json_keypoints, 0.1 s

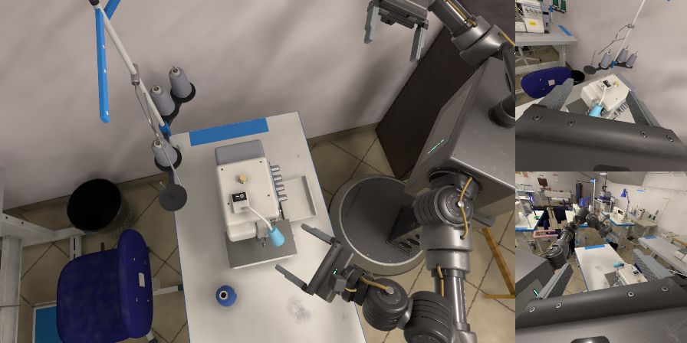R 369 89 627, -29 93 -24, 87 36 34, 110. L 344 549 453, 93 -9 -35, -6 -99 9, 96. Camera 353 683 1205, 19 -31 -93, -86 -51 -1
{"right": {"points": [404.0, -22.4, 654.9, 312.4, 65.3, 604.3, 425.3, 112.2, 648.7]}, "left": {"points": [232.3, 559.6, 494.5, 341.1, 491.6, 458.1, 347.6, 607.1, 447.1]}}

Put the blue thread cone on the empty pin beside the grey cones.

{"right": {"points": [403.6, -22.3, 655.1, 312.0, 65.4, 604.5, 424.8, 112.4, 648.9]}, "left": {"points": [237.8, 575.4, 456.5, 348.7, 517.9, 417.7, 350.8, 621.5, 409.4]}}
